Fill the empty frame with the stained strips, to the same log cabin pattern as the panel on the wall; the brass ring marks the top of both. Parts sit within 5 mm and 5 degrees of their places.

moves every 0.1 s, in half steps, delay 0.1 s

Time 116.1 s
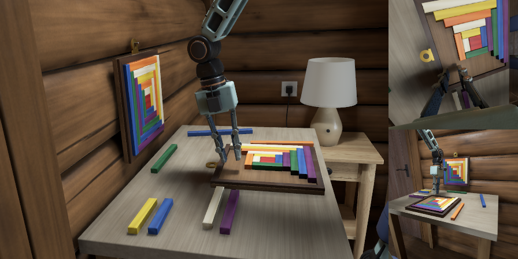C518 R519585456519598495596480479026e557451433

R436500422501498510500
R435500424501500510500
R436502422501500510500
R434502421501498510500
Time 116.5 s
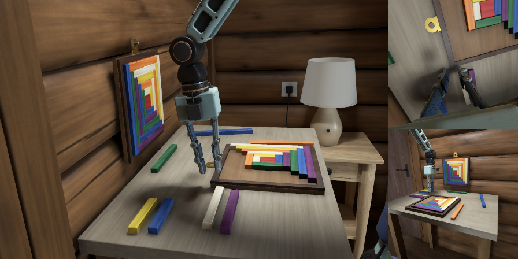C518 R505585439513599497597487479026e555453423

R434500421501498510500
R435500424501500510500
R436502424501500512500
R442504430501498510500
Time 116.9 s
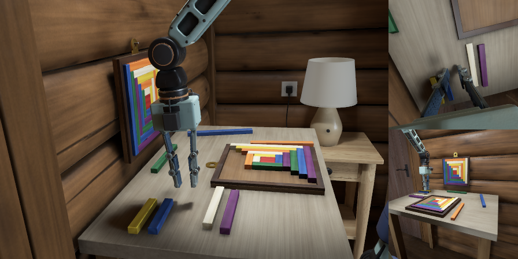C518 R490585422506600499598494480026e552459413

R452506442502498508500
R466508461501500507500
R480510478
R490506490
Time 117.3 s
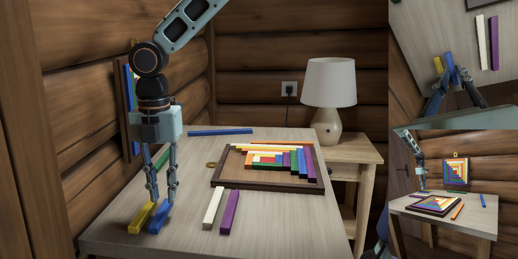C518 R480587409501600500598499480026e551465406

hold
hold
hold
hold
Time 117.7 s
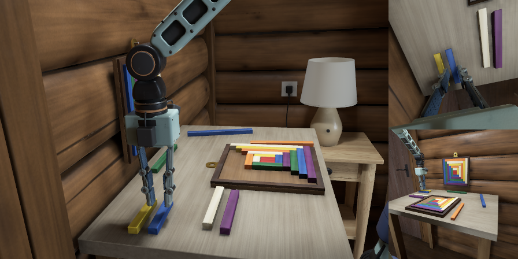C518 R479587408500600500598500480026e550467406

R500512500
R500524500
R500528500
R500522500
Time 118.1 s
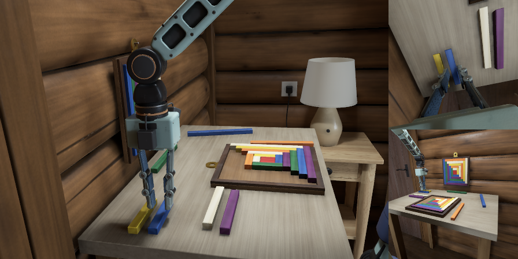C518 R479590408500600500598500480026e550468406

R502516501
R500510500
hold
R500502500
